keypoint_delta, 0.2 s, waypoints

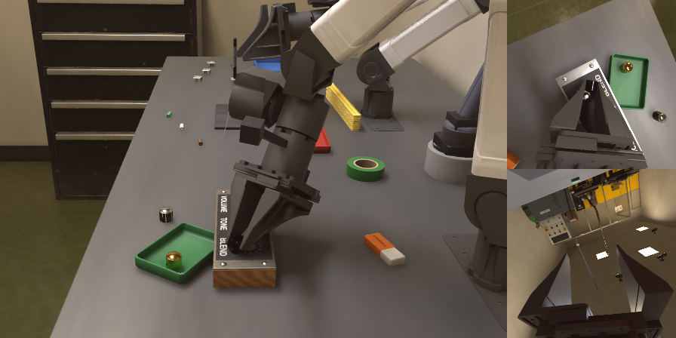R -13 267 1155, -97 11 -20, 18 -12 -98, 75. L -11 349 572, -34 82 -45, -82 -2 57, 18. Camera 393, 1 41 91, 100 -2 0

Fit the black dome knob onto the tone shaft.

L500479491509507506496511522
